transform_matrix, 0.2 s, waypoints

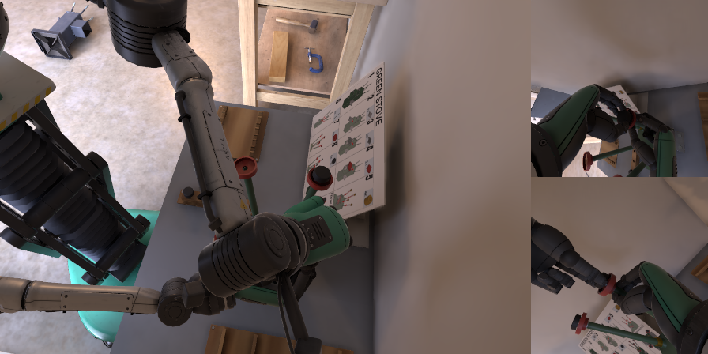R 606 157 344, 12 99 5, 97 -11 -20, 0, tips 17 43 122, 24 52 126, 5 44 121, -10 43 56, -22 42 51. L 612 138 400, -16 12 -98, -53 -85 -2, 20, tips 16 -32 124, 25 -67 126, 6 -66 125, -10 -40 63, -21 -39 57. Base. Camera 633 -29 883, -26 42 -87, 84 55 2
right matrix: 0.188 0.975 0.121 0.606 -0.076 -0.108 0.991 0.157 0.979 -0.196 0.054 0.344; gripper: 0.000; thumb: 0.017 0.043 0.122; index: 0.024 0.052 0.126; middle: 0.005 0.044 0.121; ring: -0.010 0.043 0.056; little: -0.022 0.042 0.051
left matrix: 0.835 -0.527 -0.161 0.612 -0.514 -0.850 0.118 0.138 -0.199 -0.016 -0.980 0.400; gripper: 0.020; thumb: 0.016 -0.032 0.124; index: 0.025 -0.067 0.126; middle: 0.006 -0.066 0.125; ring: -0.010 -0.040 0.063; little: -0.021 -0.039 0.057
base: 0.000 0.000 0.000

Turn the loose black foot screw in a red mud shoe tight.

right matrix: 0.193 0.972 0.134 0.609 -0.081 -0.120 0.989 0.150 0.978 -0.202 0.056 0.338; thumb: 0.021 0.078 0.101; index: 0.017 0.029 0.114; middle: 0.004 0.033 0.113
left matrix: 0.672 -0.726 -0.146 0.610 -0.718 -0.687 0.111 0.141 -0.181 0.031 -0.983 0.400; gripper: 0.005; thumb: 0.020 -0.069 0.105; index: 0.021 -0.041 0.115; middle: 0.005 -0.045 0.115; ring: -0.009 -0.040 0.060; little: -0.021 -0.039 0.055
base: 0.000 0.000 -0.001
